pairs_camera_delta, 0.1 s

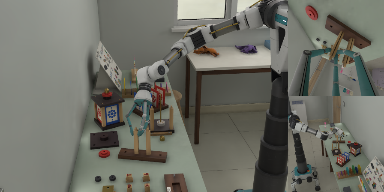R -25 167 1486, -13 92 -36, 98 6 -20, 12, tips 0 -25 201, 6 3 200, -6 2 200. Base. Camera 872, -3 -92 -40

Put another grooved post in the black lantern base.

position x=-1 y=-7 z=-2 grip=-12 thumb thumb_x=+0 thumb_y=+5 thumb_z=-1 index index_x=-1 index_y=-4 index_z=-1 middle middle_x=+2 middle_y=-4 middle_z=-1 | base forward=+0 left=+0 turn_left=+0.0
